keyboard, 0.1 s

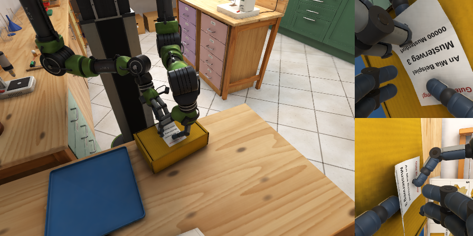R -74 515 529, 47 45 -76, 25 -89 -38, 24, tips 0 -23 145, 12 18 146, -12 18 147. L -55 526 468, -52 85 0, 85 52 -1, 32, tips 0 23 144, 12 -26 146, -12 -26 146. Base. Camera 1407, -3 69 72, 100 5 0

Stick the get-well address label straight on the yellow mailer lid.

R> a2 w2 x3 thumb 0 2 0 L> z9 thumb 0 1 0
